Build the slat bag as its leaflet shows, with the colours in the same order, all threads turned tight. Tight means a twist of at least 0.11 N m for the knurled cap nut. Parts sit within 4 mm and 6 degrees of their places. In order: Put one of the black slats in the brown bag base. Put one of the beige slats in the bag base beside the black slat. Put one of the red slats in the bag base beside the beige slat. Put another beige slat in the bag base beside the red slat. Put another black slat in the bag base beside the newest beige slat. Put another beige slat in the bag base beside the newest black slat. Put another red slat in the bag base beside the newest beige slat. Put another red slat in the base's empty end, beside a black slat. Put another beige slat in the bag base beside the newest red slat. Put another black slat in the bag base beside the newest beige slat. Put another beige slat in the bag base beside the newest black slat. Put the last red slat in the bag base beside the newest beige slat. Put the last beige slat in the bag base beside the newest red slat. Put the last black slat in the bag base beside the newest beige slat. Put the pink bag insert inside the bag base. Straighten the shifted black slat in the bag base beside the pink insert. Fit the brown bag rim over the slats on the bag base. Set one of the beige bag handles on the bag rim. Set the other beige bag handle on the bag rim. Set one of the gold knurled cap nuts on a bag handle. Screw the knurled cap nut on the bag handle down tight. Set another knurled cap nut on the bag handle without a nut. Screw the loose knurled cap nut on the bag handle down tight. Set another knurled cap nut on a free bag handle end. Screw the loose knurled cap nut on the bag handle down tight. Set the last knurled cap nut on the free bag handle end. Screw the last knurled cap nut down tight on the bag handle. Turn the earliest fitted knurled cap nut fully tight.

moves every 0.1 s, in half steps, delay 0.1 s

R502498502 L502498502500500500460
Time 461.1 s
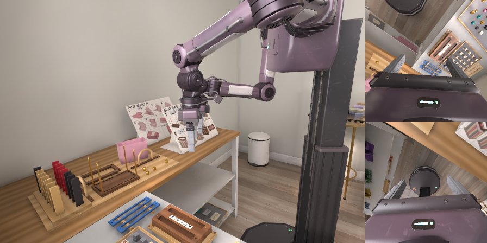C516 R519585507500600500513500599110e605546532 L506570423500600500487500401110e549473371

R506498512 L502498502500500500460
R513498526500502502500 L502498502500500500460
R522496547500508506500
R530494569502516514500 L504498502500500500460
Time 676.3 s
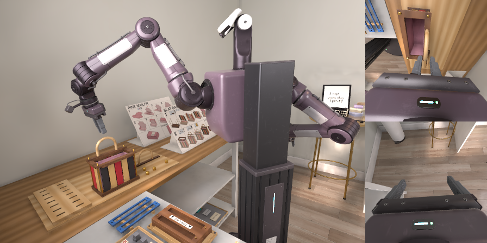C516 R657638573542573554579500439110e664580462 L409572478517597517429500571020e469472478

B473485453
B478487462
B488493480
hold
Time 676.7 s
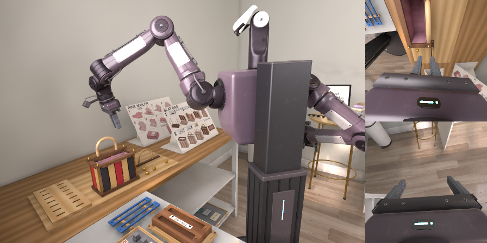C516 R681639550548573549571501430110e672580441 L423570488518597515439499579020e481471482

hold
hold
hold
hold
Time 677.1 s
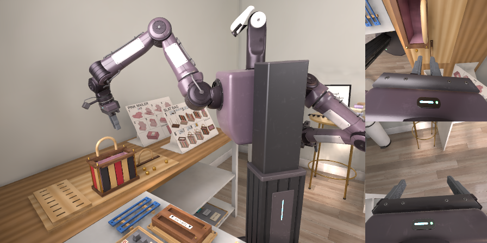C516 R679639552548573549571500430110e673580440 L421572489519597515439500579020e481472482

hold
hold
hold
hold
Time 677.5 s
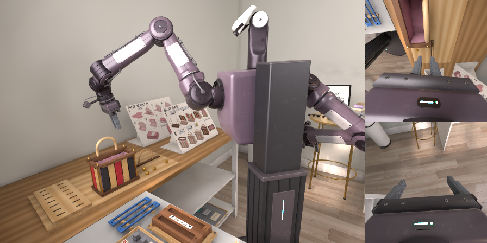C516 R680639551548573549571500430110e673580440 L422571489518597515439499579020e481472482

L507490507500500500504
L516484519498498502500
L530486539497496505500
L542496559495496507500
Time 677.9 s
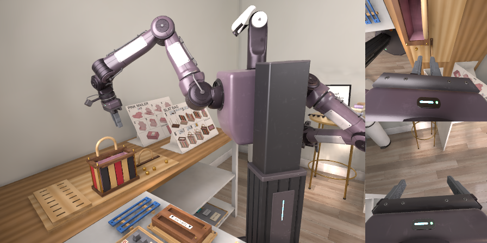C516 R680639551548573549571500430110e673580440 L423570491518597514438500579020e484471483

L549512576494494509500
L554528581492492510500
L550552574492492510500
L540572560492492510500
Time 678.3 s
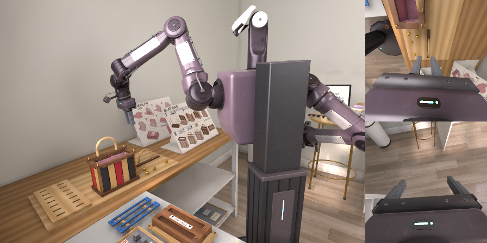C516 R680639552548573549571500430110e673580440 L434574509510599509434500576024e496470493

L528590543492490510500
L518600529492492510500
L511596516493494507500
L505582507493494507500
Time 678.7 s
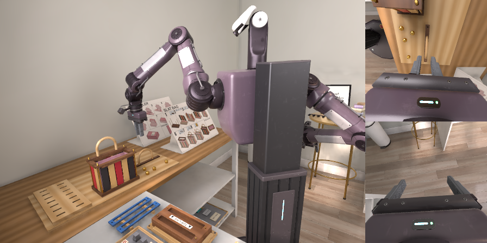C516 R680639552548573549571500430110e673580440 L440595518503600503430500571024e500478506

L502560500
L502540498498498502500
L500522498
L500510500
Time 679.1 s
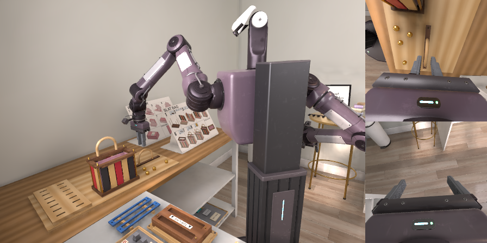C516 R680639552548573549571500430110e673580440 L440607519500600500428500569024e497485513

L500502500
L500500498
hold
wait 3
L502510500
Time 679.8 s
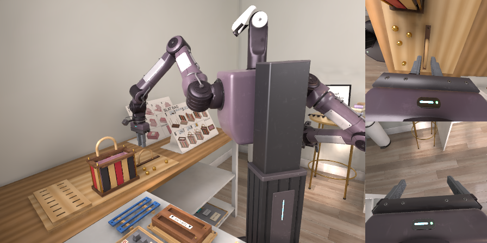C516 R680639551548573549571500430110e673580440 L440608519500600500428500569024e497486514

L502524500
L500536500e479518508
L500540500
L500532498
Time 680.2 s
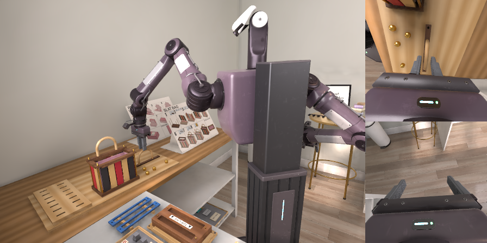C516 R680639552548573549571500430110e673580440 L440614519500600500428500569024e494489515

L502522498
L502510498
hold
L500498498
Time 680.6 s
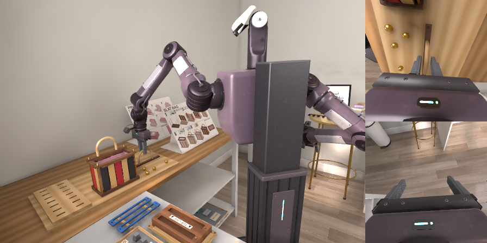C516 R680639552548573549571500430110e673580440 L440618519500600500428500569024e492492517

L500498498500500500476
hold
hold
hold
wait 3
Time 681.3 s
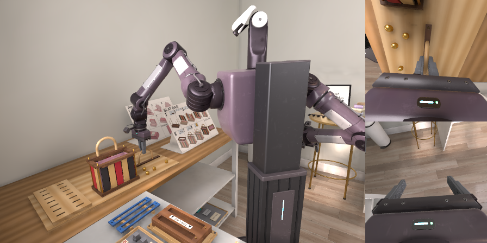C516 R680639552548573549571500430110e673580440 L440618519500600500428500569011e492492517

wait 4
L500500498
hold
hold
L500486498
L500470498
L500446498
L501424496
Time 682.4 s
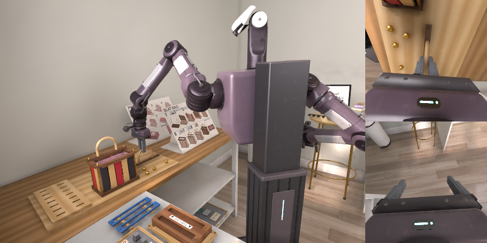C516 R680639552548573549571500430110e673580440 L440615519500600500428500569011e493490516

L499404492
L497390486
L494384479
L492386469
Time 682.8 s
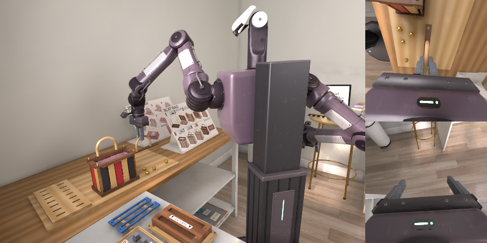C516 R680639552548573549571500430110e673580440 L440595518499600500428500569011e502480509

L488390457
L482398446
L477416431
L474436417e499478462
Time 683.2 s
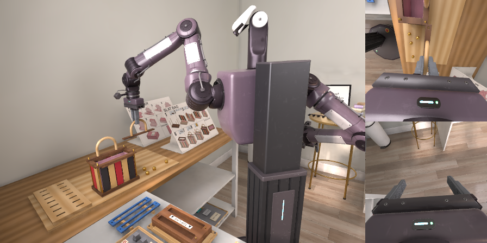C516 R680639551548573549571500430110e673580440 L437571509500600500428500569011e510471498

L470460406e486486470
L466480394
L465498389
L465510389
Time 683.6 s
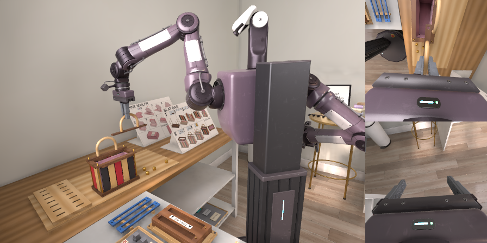C516 R680639551548573549571500430110e673580440 L431561489500600500428500569011e507467492

L468524396
L473538407498500500500
L479550433
L486554456
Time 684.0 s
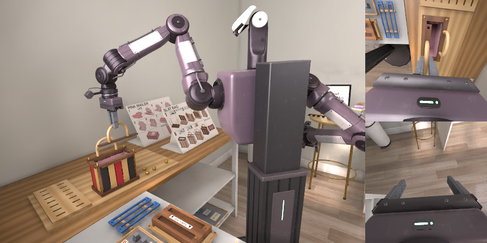C516 R680639551548573549571500430110e673580440 L424566466500600500428500569011e495469490

L494546477
L500532490
L503518495
L502508498
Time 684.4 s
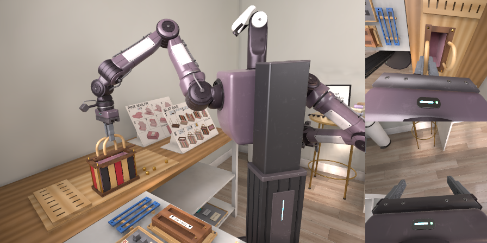C516 R680639552548573549571500430110e673580440 L422576460500600499428501569011e486473490

hold
hold
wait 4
L502500500
L504504501
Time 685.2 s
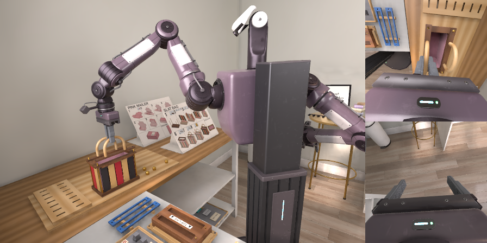C516 R680639551548573549571500430110e673580440 L422578460500600499428501569011e485473491

L504506501
L504508499
L502510498
L502510498
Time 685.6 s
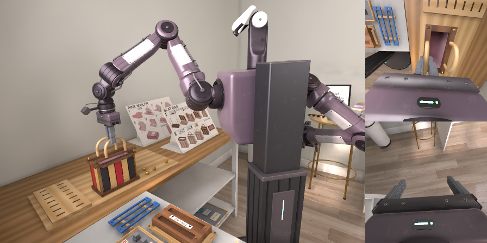C516 R680639552548573549571500430110e673580440 L422579461500600499428501569011e485473491

L502510498
L502510498
L502510498
L502510500
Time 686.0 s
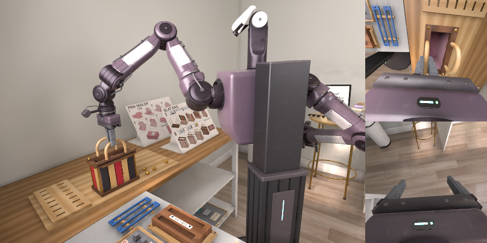C516 R680639551548573549571500430110e673580440 L422581461500600499428501570011e484474491

L502510500
L502498498
hold
hold
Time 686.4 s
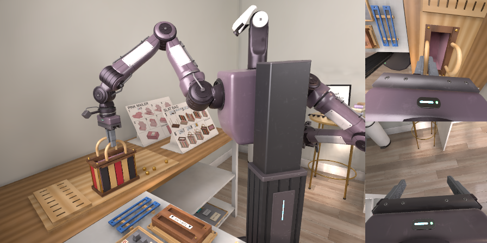C516 R680639551548573549571500430110e673580440 L422582461500600499428500569011e483475491

hold
hold
hold
L498500502500498500500
hold
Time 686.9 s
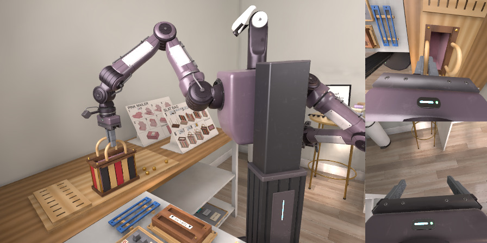C516 R680639551548573549571500430110e673580440 L422582461500600499428501569011e483475491

L502500498
L503500493
L504502497
L504502501500502498500
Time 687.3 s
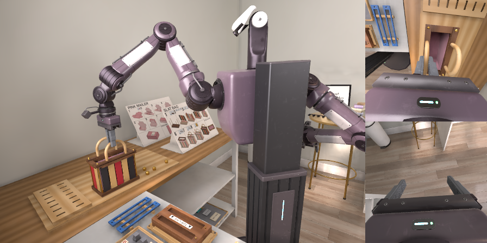C516 R680639552548573549571500430110e673580440 L422582461500600499428500569011e483475491

L500500500
L497500496
L504500497
L508500499500498502500
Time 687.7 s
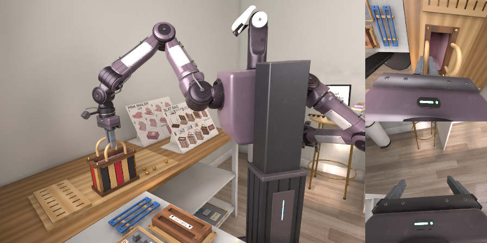C516 R680639552548573549571500430110e673580440 L422583461501600499428501570011e482475491

L504498499
hold
L500498498
hold
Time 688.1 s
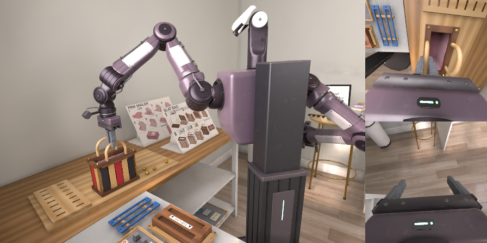C516 R680639551548573549571500430110e673580440 L422583461500600499428501569011e483475492

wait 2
L502500500
L502504500
L502506498
hold
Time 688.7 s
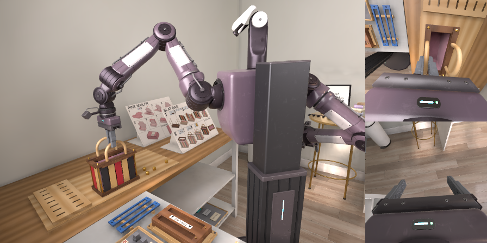C516 R680639551548573549571500430110e673580440 L422583461500600499428501569011e483475492

L502498498
hold
hold
hold
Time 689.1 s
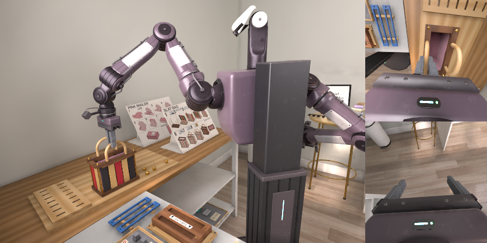C516 R680639552548573549571500430110e673580440 L422583461500600499428501569011e483475492

hold
hold
L500500500
hold
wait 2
